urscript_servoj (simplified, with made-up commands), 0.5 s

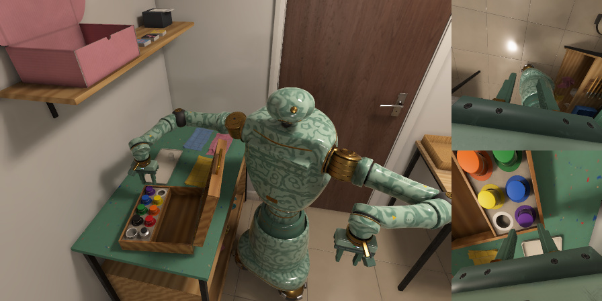R joints 76 80 -63 96 -132 113 -53, 458 -502 891, -1 -1 -100, 51 -86 1, 41. L joints 120 90 -99 136 137 -119 107, 344 370 947, 0 0 -100, 37 -93 0, 41. Torso joints 239. Base. Camera 944 355 1750, -63 -50 -60, -61 79 -2
right: servoj([1.3221, 1.3989, -1.0922, 1.6748, -2.2981, 1.9674, -0.9235])
right: rq_move(160)
left: servoj([2.0929, 1.5786, -1.7193, 2.3674, 2.3879, -2.0728, 1.8710])
left: rq_move(159)
set_torso([0.239])
set_base([0.000, 0.000, 0.0000])

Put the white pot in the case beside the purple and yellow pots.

right: servoj([1.2350, 1.6961, -1.1166, 1.8170, -2.0875, 1.7840, -0.9463])
set_base([0.000, 0.000, 0.0002])
